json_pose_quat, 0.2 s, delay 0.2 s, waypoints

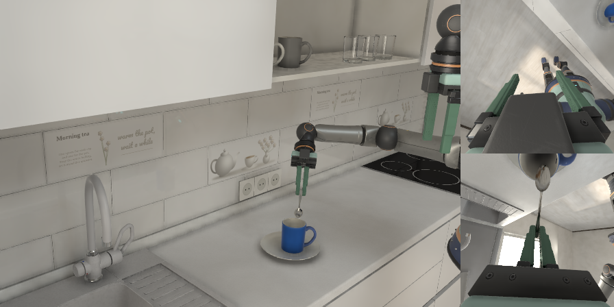R 569 -252 1130, 12 76 -64, -99 14 -3, 8. L 382 232 1443, 0 0 -100, 0 -100 0, 80. Camera 792 1175 1701, 0 -95 -30, -100 -1 3
{"right": {"position": [0.569, -0.252, 1.130], "rotation": [0.328, -0.601, 0.678, 0.267], "gripper": 0.008}, "left": {"position": [0.382, 0.232, 1.443], "rotation": [0.000, 1.000, 0.000, 0.001], "gripper": 0.080}}

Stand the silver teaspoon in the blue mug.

{"right": {"position": [0.591, -0.242, 1.131], "rotation": [0.360, -0.568, 0.689, 0.269], "gripper": 0.000}}
